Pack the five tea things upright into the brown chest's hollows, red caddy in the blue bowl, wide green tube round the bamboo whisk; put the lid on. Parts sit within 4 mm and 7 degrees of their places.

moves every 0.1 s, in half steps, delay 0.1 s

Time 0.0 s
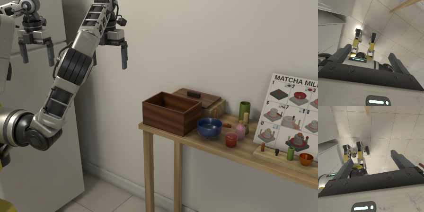C525 R452598536500600500593500464110e438577474 L381602560500600500593500464110e313571557

hold
B502500497
B507500487
B513500475
B519499462
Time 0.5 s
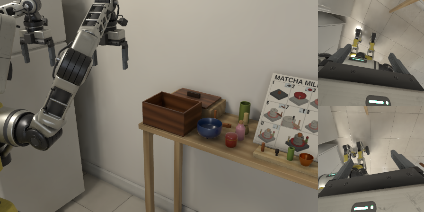C525 R453598535500600500592500462110e438577474 L383602561500600500592500462110e314571559

L502500501 B525499451
R502500499 B531498442
B535498434
B537498428
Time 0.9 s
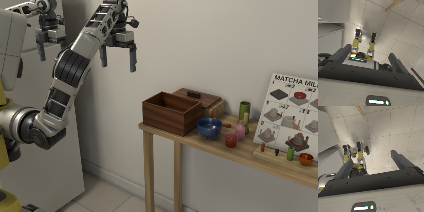C525 R462598528500600500586500448110e437577471 L397602565500600500586500448110e327571572

R501500498 B538498425
B539497424
B539497425
B538497428
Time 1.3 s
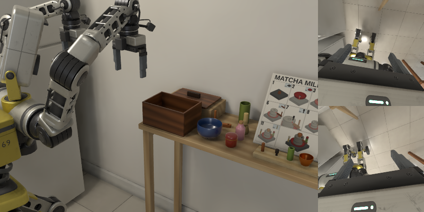C525 R473598516500600500572500430110e436578465 L418602566500600500572500430110e351571589

B535498433
B531498440
B526499449
B520499460
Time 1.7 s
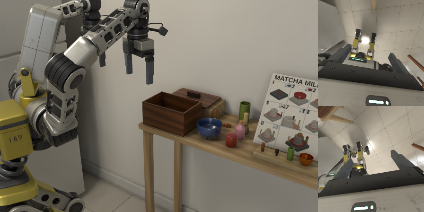C525 R480598504500600500557500418110e434578461 L436602564500600500557500418110e376572599

R499500502 B514499472
B508500485
R499500502 B506500499
L498500501 B515500517
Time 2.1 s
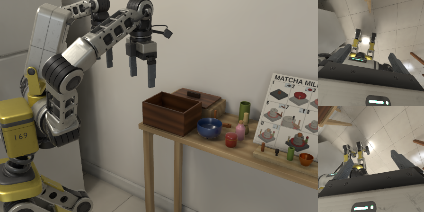C525 R483598499500600500550500414110e433577459 L443602562500600500550500414110e388572602

B529501535
L505502505 B539502545
R505502505 B538502543
B527501530
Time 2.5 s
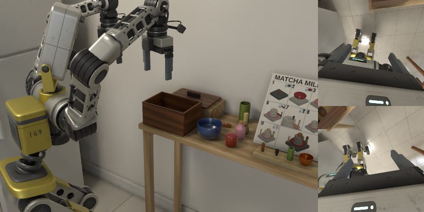C525 R497598518500600500559500419110e448577470 L450602576500600500559500419110e391571609

B511500512
R495498495 L497498495 B501500502
hold
B501500502
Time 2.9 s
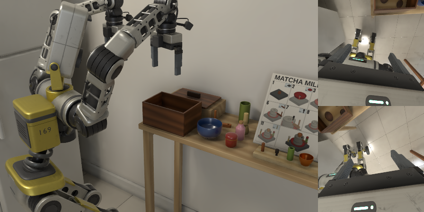C525 R501598525500600500562500422110e458577479 L453602581500600500562500422110e393571613

B503500504
B505500505
B506500506
B506500507
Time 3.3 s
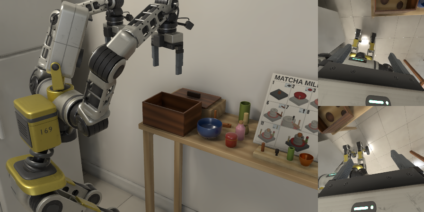C525 R503598527500600500563500422110e459577480 L453602582500600500563500422110e393571614

B507500508
B508500509
R500500500 B508500510
B508500510
